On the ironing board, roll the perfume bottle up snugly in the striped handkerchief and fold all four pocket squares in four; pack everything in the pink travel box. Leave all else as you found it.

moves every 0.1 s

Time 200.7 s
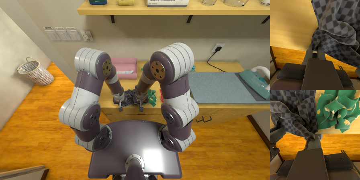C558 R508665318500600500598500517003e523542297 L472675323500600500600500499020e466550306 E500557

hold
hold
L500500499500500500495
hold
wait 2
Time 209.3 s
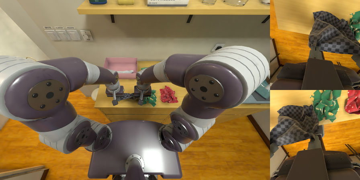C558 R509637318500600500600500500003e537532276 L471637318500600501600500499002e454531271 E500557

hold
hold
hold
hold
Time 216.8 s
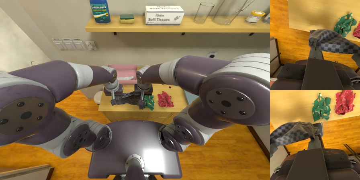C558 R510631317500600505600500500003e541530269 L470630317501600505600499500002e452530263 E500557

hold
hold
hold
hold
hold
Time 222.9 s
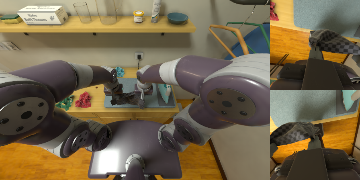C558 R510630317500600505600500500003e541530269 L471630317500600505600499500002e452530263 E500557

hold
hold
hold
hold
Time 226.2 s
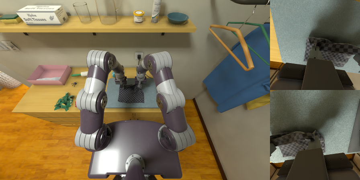C558 R510678370500600499600500500003e525567325 L470678370500600499600500500002e462565326 E500557

R500514521 L500514521
R500513520 L500513520
R500511519 L500511519
R501510518 L500510519
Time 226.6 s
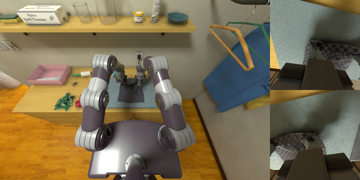C558 R510684379500600499600500500003e525577331 L470684379500600499600500500002e462574331 E500557

R501509517 L500508517
R500507515 L500507514
R500503509 L500503509
hold
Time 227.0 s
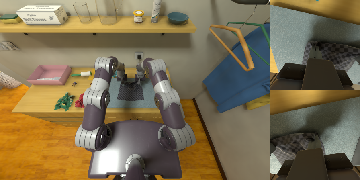C558 R510687384500600500600500500003e525583333 L470686384500600500600500500002e462580334 E500557

hold
hold
hold
R501491496 L500491496
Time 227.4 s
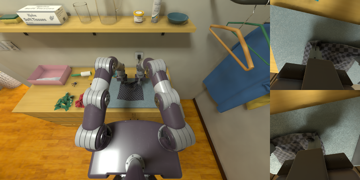C558 R510686384500600500600500500003e525583334 L470686384500600500600500500002e462580334 E500557

R501483492 L500483492
R501479487 L500479487
R501479484500500499500 L500479484
R500477482 L501477482
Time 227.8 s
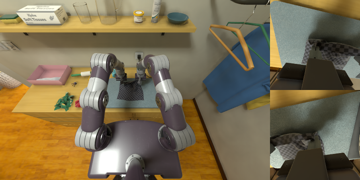C558 R510678379500600501600500500003e525575330 L470678379500600501600500500002e462572330 E500557

R500477479 L501477479
R501480475 L500481475
R500485473 L500485472
R500491471 L501491471
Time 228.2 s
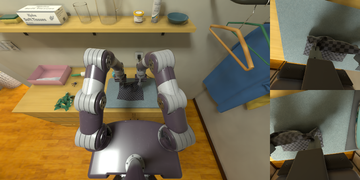C558 R510670369500600501600500500003e526564323 L470670369500600501600500500002e462561323 E500557

R500497471 L500497471
R500500471 L500500471
R500502472 L500502472
R500506474 L501506474
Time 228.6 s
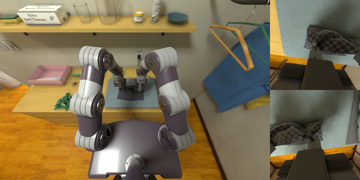C558 R510671357501600501600499500003e525558318 L470671357500600500600500500002e462556318 E500557

R500511476 L501511477
R500515479 L500516480
R500516482 L500519483
R501516484 L500518486
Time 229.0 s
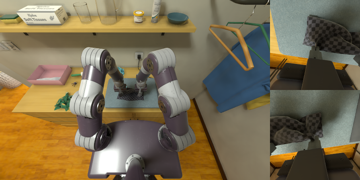C558 R510678349501600500600499500003e523559318 L470678349500600500600500500002e463558319 E500557

R501513486500500501500 L500515488
R500511488 L500513489
R500510490 L501512490
R500509491 L500511492
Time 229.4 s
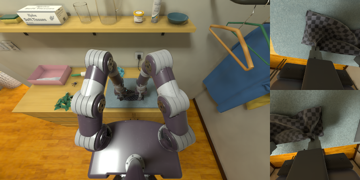C558 R510683344500600500600500500003e522561319 L470684345500600500600500500002e464561321 E500557

R500508493 L500510494
L500506497
hold
hold
hold
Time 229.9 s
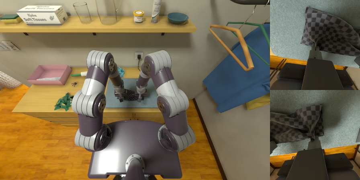C558 R510684343500600500600500500003e521562319 L470687344500600500600500500002e465563322 E500557

R502499494500494500500
R503498489500487500500
R504497488500484500500
R504497489500484500500
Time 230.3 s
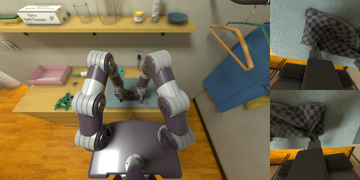C558 R511684340500600500599500515003e521561318 L470686344500600500600500500002e465563322 E500557

R504498492500485500500
R504499495500486500517
R504499498500491500500
R504499498500497500538
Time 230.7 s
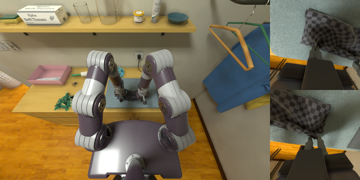C558 R513684338500600500594500534020e522560318 L470686344500600500600500500002e465563322 E500557

R505498498
R507497497
R509495497500502500500
R510492499500505500500
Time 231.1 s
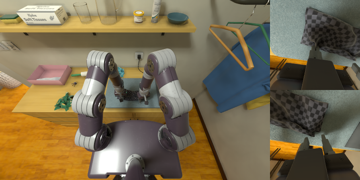C558 R516683337500600500594500533045e524559317 L470686344500600500600500500002e465563322 E500557

R512487499500506500500
R514483499500506499500
R516479499500506499500
R517475499500506500500
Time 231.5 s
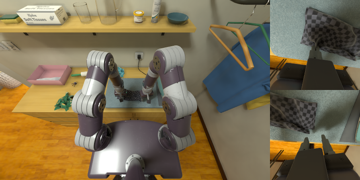C558 R521676337500600500597500525045e529553314 L470687344500600500600500500002e465563322 E500557

R519471499500506500500
R519471498499505499500
R512481499
R505493499500501500500
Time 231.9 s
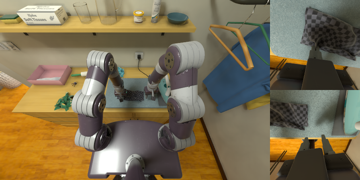C558 R528665337500600500598500518045e535546307 L470686344500600500600500500002e464563322 E500557

R501499500
hold
hold
hold
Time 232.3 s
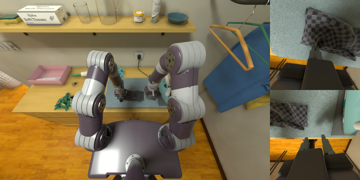C558 R528665337500600500598500518045e536546306 L470686344500600500600500500002e465563322 E500557

R500499498
R498501499501497500482
R494504500503491502500
R492507500505486504500
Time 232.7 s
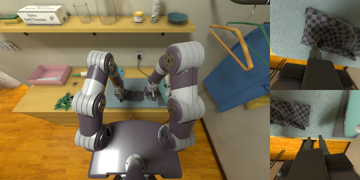C558 R527667338498600503596501526027e535546307 L470686344500600500600500500002e465563322 E500557

R491507500505484504500
R491507500505485504500
R491507500506485505500
R491507500506485505500
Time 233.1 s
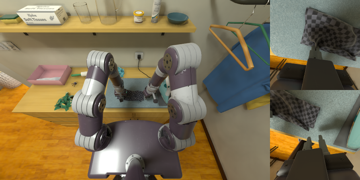C558 R523670338490599509588504547027e535548308 L470686344500600500600500500002e465563322 E500557

R492506500506484504500
R492506499506484504500
R491506499505485504500
R491507499505485504500
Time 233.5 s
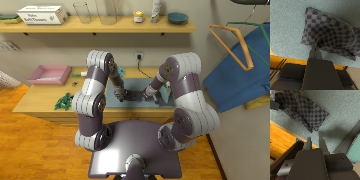C558 R519674338482597514575504566027e536553304 L470686344500600500600500500002e464563322 E500557

R491507499506484504500
R491506499506484504500
R491506498505485504500
R492507498505485504500
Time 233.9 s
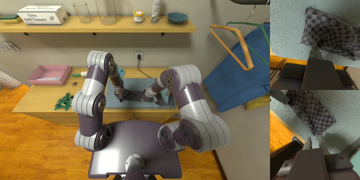C558 R515677338473595516557502582027e538560298 L470686344500600500600500500002e464563322 E500557

R492507499505485504500
R493505499504488503500
R497502498502494502500
R499499499
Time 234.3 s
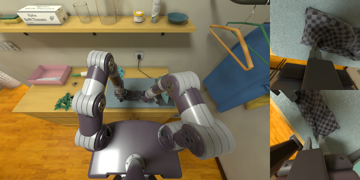C558 R513679338467593516545500589027e539565295 L470686344500600500600500500002e465563322 E500557

hold
hold
R499504500
R497508500
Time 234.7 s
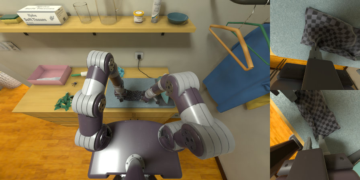C558 R513680339467593516545500589027e539565296 L470686344500600500600500500002e465563322 E500557

R496510500
R497509501501500500500
R497509501
R497509501
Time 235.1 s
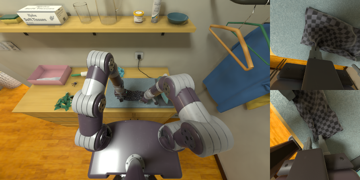C558 R511685339467593517545500589027e538570297 L470686344500600500600500500002e465563322 E500557

R496509501
R496508501
R498505500
hold
